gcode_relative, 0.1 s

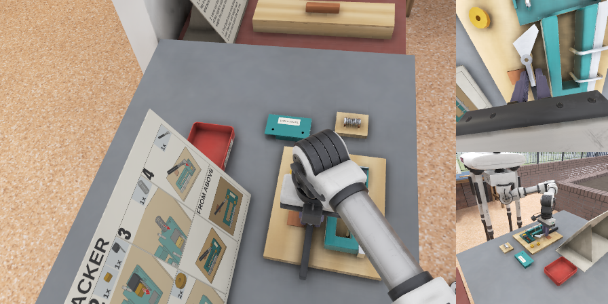R 675 78 30, 1 0 -100, -100 -10 -1, 15. Base. Camera 639 393 741, 28 -49 -83, -94 -33 -13

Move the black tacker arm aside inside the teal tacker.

G91 G1 X-0.1 Y-0.1 Z9.3 A0.0 B0.0 C0.0 S22.2
